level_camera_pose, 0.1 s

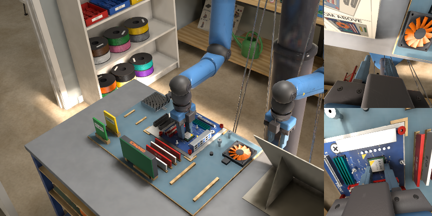R 0 1039 1129, 3 100 -3, -71 0 -70, 32. L 326 1004 1010, 0 100 1, -71 0 70, 38. Base. Camera 1088, -6 63 78, 100 9 0
R500760532503600497429500430032 L582751502500600501429500570038 B500500500

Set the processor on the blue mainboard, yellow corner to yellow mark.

R500760533501600499429500430022 L581751503
